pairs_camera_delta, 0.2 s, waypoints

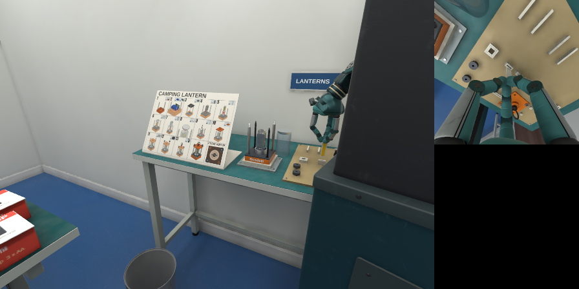R 389 -21 781, 2 94 35, 96 7 -26, 0, tips 0 -7 152, 7 4 152, -8 4 152. Base. Camera 370, -2 -94 -35

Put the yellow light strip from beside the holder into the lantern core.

position x=-14 y=-24 z=-12 rotation rx=-0.7 ry=+2.7 rz=+0.8 thumb thumb_x=+0 thumb_y=+6 thumb_z=-3 index index_x=-10 index_y=-5 index_z=-6 middle middle_x=+9 middle_y=-6 middle_z=-6 | base forward=+0 left=+0 turn_left=+0.0
